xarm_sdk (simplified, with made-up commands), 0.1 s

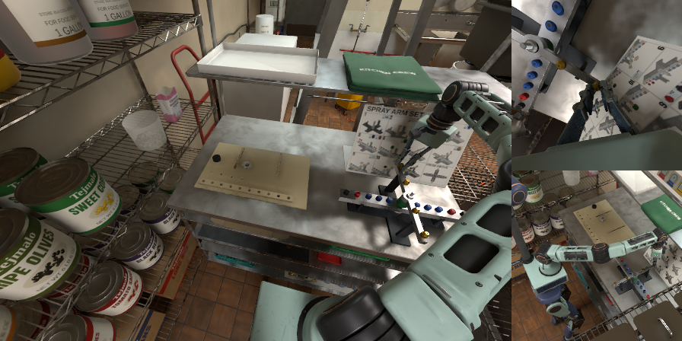R 633 -286 146, 4 0 -100, 66 75 2, 16. Base. Camera -4 154 677, 65 16 -75, 24 -97 0
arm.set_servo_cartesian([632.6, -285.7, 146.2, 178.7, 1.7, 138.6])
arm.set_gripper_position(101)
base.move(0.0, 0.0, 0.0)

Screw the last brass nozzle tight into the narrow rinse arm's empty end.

arm.set_servo_cartesian([632.6, -285.6, 146.5, 177.9, 1.0, 111.9])
arm.set_gripper_position(0)
base.move(0.0, 0.2, 0.0)
